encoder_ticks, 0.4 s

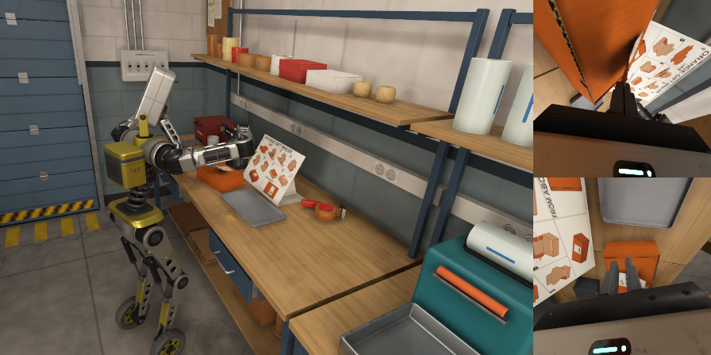R joints 109 44 -104 95 -75 73 -43, 499 -164 182, 14 21 -97, -99 -1 -15, 13. L joints 112 28 -139 123 -18 -39 -123, 464 2 122, 63 -66 -41, 50 -7 86, 0. Torso joints 446. Base. Camera -782 -1397 890, 71 57 -41, 65 -76 7
3289,2544,860,3127,1199,2884,1562,13,3317,2365,462,3446,1843,1608,643,0,446,0,0,2048

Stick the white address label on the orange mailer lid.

3290,2543,860,3127,1200,2885,1562,13,3256,2409,506,3455,1858,1605,561,12,445,0,0,2048
